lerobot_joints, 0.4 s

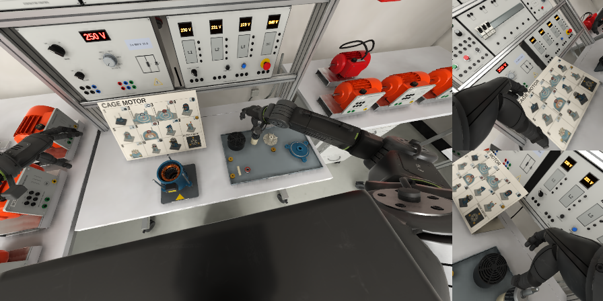R joints 37 58 -55 115 36 -48 37, 518 -193 215, 16 8 -98, 91 37 18, 58, tips 13 4 104, 20 75 105, 5 75 105, -8 34 56, -18 33 50. L joints -26 52 39 123 84 -54 -22, 429 381 337, 38 -18 -91, -82 38 -42, 81, tips 13 10 103, 18 -89 104, 3 -90 105, -11 -90 102, -24 -88 86. Torso joints 795. Base. Camera 118 -13 718, 49 -10 -86, -20 -98 0
{"right_j1.pos": 37.0, "right_j2.pos": 57.8, "right_j3.pos": -54.9, "right_j4.pos": 115.1, "right_j5.pos": 36.1, "right_j6.pos": -48.3, "right_j7.pos": 36.9, "right_grip.pos": 72, "right_thumb_x.pos": 12.9, "right_thumb_y.pos": 3.7, "right_thumb_z.pos": 104.2, "right_index_x.pos": 19.8, "right_index_y.pos": 74.6, "right_index_z.pos": 105.4, "right_middle_x.pos": 5.4, "right_middle_y.pos": 74.7, "right_middle_z.pos": 105.0, "right_ring_x.pos": -8.4, "right_ring_y.pos": 33.6, "right_ring_z.pos": 55.8, "right_little_x.pos": -17.6, "right_little_y.pos": 33.2, "right_little_z.pos": 50.0, "left_j1.pos": -26.4, "left_j2.pos": 51.5, "left_j3.pos": 39.4, "left_j4.pos": 122.9, "left_j5.pos": 84.2, "left_j6.pos": -54.2, "left_j7.pos": -21.8, "left_grip.pos": 100, "left_thumb_x.pos": 12.7, "left_thumb_y.pos": 10.3, "left_thumb_z.pos": 103.3, "left_index_x.pos": 17.7, "left_index_y.pos": -89.0, "left_index_z.pos": 104.3, "left_middle_x.pos": 3.3, "left_middle_y.pos": -89.5, "left_middle_z.pos": 105.3, "left_ring_x.pos": -10.6, "left_ring_y.pos": -90.1, "left_ring_z.pos": 102.1, "left_little_x.pos": -23.6, "left_little_y.pos": -87.9, "left_little_z.pos": 85.7, "t1.pos": 794.8, "forward.pos": 0.0, "left.pos": 0.0, "turn_left.pos": 0.0}

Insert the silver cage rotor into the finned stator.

{"right_j1.pos": 41.3, "right_j2.pos": 57.0, "right_j3.pos": -53.7, "right_j4.pos": 105.0, "right_j5.pos": 43.3, "right_j6.pos": -58.2, "right_j7.pos": 37.5, "right_grip.pos": 72, "right_thumb_x.pos": 13.0, "right_thumb_y.pos": 3.6, "right_thumb_z.pos": 104.1, "right_index_x.pos": 19.6, "right_index_y.pos": 74.7, "right_index_z.pos": 105.4, "right_middle_x.pos": 5.4, "right_middle_y.pos": 75.1, "right_middle_z.pos": 104.8, "right_ring_x.pos": -8.6, "right_ring_y.pos": 33.1, "right_ring_z.pos": 55.4, "right_little_x.pos": -17.3, "right_little_y.pos": 33.2, "right_little_z.pos": 50.0, "left_j1.pos": -26.4, "left_j2.pos": 51.5, "left_j3.pos": 39.5, "left_j4.pos": 122.9, "left_j5.pos": 84.2, "left_j6.pos": -54.2, "left_j7.pos": -21.8, "left_grip.pos": 100, "left_thumb_x.pos": 12.6, "left_thumb_y.pos": 10.3, "left_thumb_z.pos": 103.3, "left_index_x.pos": 17.8, "left_index_y.pos": -89.0, "left_index_z.pos": 104.3, "left_middle_x.pos": 3.3, "left_middle_y.pos": -89.5, "left_middle_z.pos": 105.3, "left_ring_x.pos": -10.6, "left_ring_y.pos": -90.1, "left_ring_z.pos": 102.1, "left_little_x.pos": -23.6, "left_little_y.pos": -87.9, "left_little_z.pos": 85.7, "t1.pos": 794.8, "forward.pos": -0.2, "left.pos": 0.1, "turn_left.pos": 0.0}
